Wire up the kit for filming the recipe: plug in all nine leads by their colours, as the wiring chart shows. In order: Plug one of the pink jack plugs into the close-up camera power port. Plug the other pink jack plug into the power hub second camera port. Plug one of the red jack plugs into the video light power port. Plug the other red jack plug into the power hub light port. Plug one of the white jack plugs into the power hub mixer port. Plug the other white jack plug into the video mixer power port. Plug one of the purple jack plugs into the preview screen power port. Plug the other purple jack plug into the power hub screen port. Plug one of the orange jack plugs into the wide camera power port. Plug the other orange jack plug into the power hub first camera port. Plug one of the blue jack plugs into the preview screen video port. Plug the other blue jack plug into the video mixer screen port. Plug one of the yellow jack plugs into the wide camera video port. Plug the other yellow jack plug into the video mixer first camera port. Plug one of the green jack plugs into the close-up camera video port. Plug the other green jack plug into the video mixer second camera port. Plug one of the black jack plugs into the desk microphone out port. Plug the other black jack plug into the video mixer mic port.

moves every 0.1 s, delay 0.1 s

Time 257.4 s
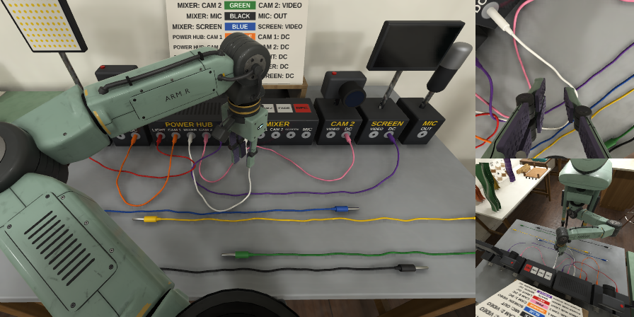C546 R507605347503600503572500431025e429557295 E500546

R552500480500518499500e525497528
R551500481500517499500e528498528
R551500481500517500500e532497529
R551500480500518500500e536497529
R552501480500519499500e539498528
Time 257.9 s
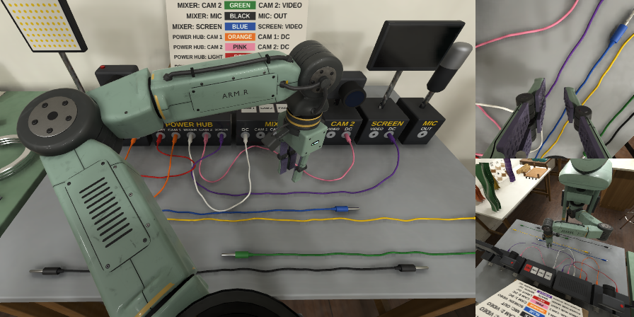C546 R535605336504600502547500412025e444555311 E500546

R551501481500518499500e541498526
R548502482500518499500e541499523
R545505482500519499500e540501520
R537509485500519499500
R529512488500518500500
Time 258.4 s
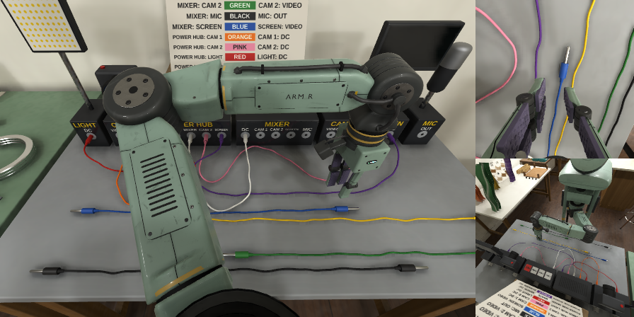C546 R560607326505600501514500401025e465554324 E500546

R516508493500511500500
R505503497
R499500500500500499500
hold
R499502501
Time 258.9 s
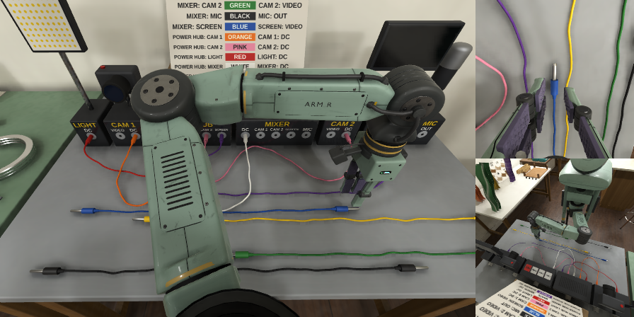C546 R566609324505600500501500400025e473556327 E500546

R493510501
R486518501500499500500
R487521501
R493520500e491508499
R497519500e496506500
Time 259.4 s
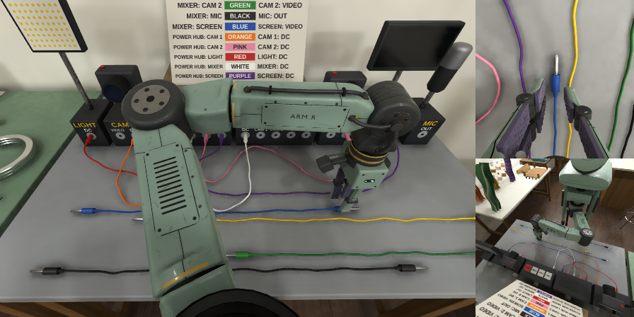C546 R561617324505600500502500400025e468560327 E500546

R499517500e498506501
R499510500
R500503500
hold
R500501500500500500475
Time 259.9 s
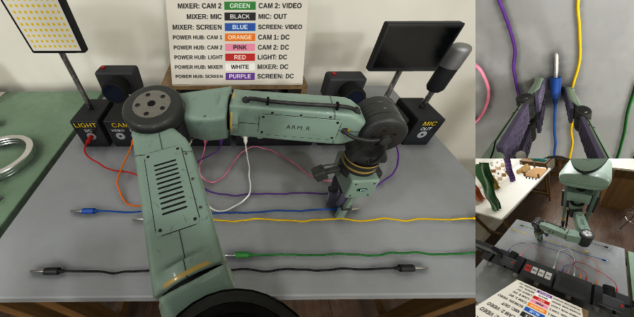C546 R561623324505600500502500400025e467563327 E500546

hold
hold
hold
hold
hold
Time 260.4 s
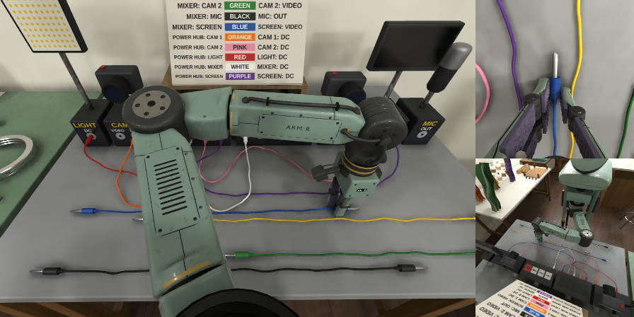C546 R561623324505600500502500400013e467563327 E500546

hold
hold
hold
hold
R501484501500494500500
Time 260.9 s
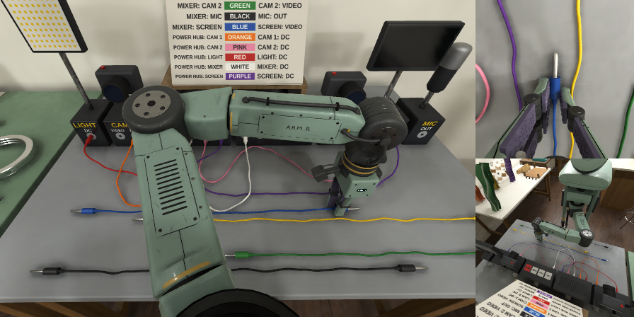C546 R561623324505600500501500400012e467563327 E500546

R502468502500489500500
R508461508500486500500e508477497
R514465514500485500500e515478499
R518476518500483500500e519483501
R520489519500482500500e520489503
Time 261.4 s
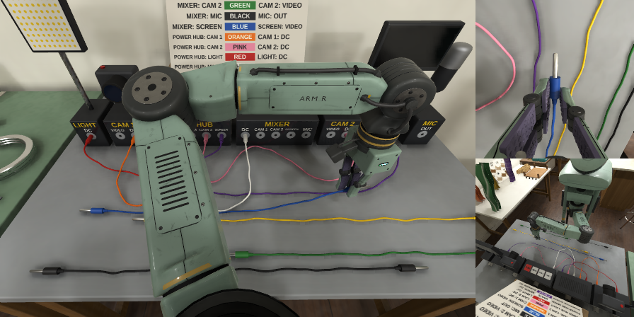C546 R565607328505600501524500403012e471554326 E500546

R520497520500482500500e521493504
R519499520500481499500e519494503
R519500519501481499500
R519499519501482500500
R519500519501482500500
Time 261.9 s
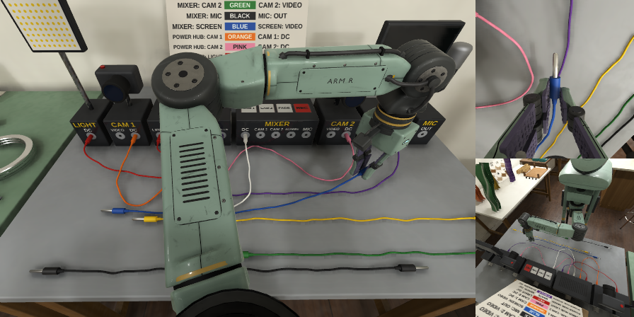C546 R575605339504600502555499417012e482550328 E500546

R519500519500481500500
R518500519500481499500
R519500519501481499500
R519500519501482500500e522510505
R519500519501482500500
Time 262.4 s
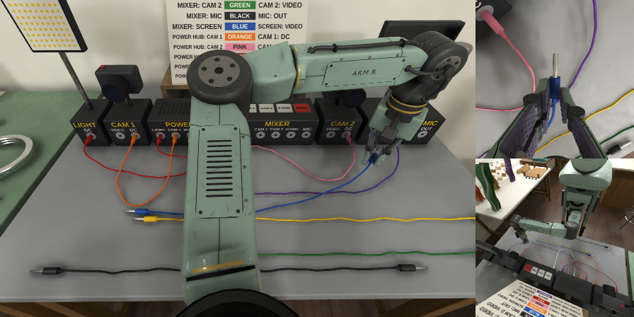C546 R586605350503600504582500443012e496551330 E500546

R519501519500481500500
R518500519501481500500
R518501519501482500500
R519503519501482500500
R518507518501481499500
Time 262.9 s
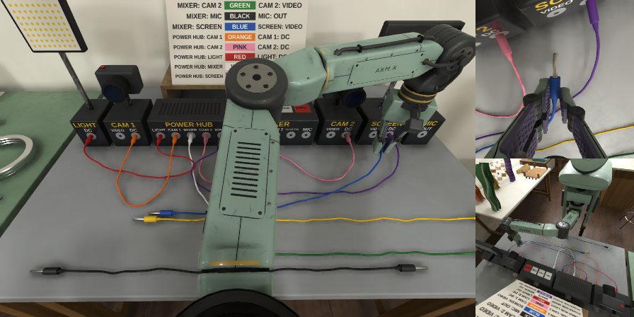C546 R595606359501600504596500471012e507553330 E500546

R517511517501481499500e523504498
R515516515500483500500
R513518512500486500500
R508513508501491500500
hold
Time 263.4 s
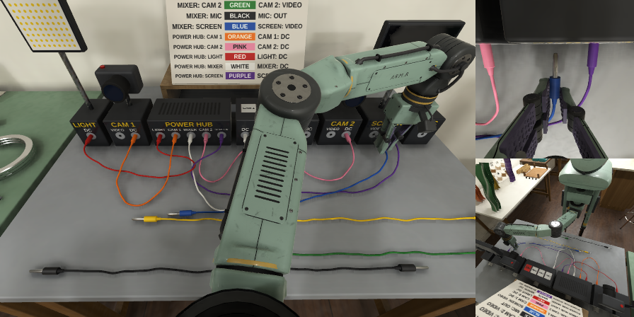C546 R603613367500600504600500501012e520557330 E500546

hold
R499500500500500499500
R500500500
R500500500
R499500503
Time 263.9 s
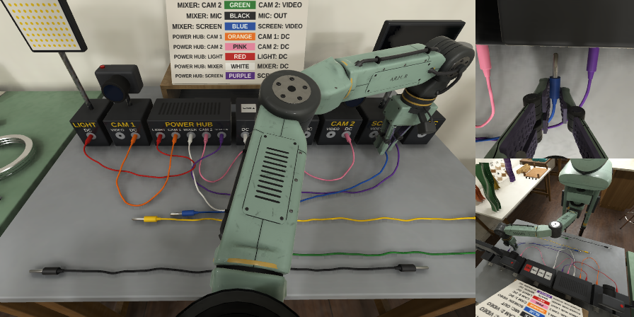C546 R604613367501600505600499502012e520558330 E500546

R499501506500499500500
R499501508
R500500508
R500500510
R500500511
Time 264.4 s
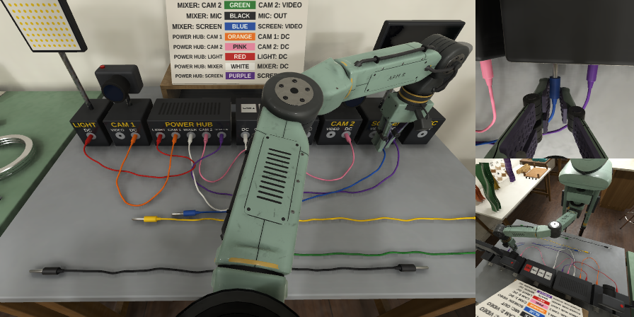C546 R603613371501600505600499503012e522559330 E500546

R500500512
R500500514
R500500514
R499500516
R499500513
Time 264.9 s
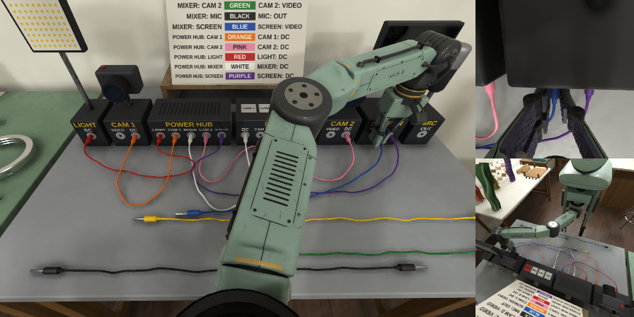C546 R603613377500600504600500503012e526561329 E500546

hold
hold
R500500502e499495501
R500500499e496494501
R500500499
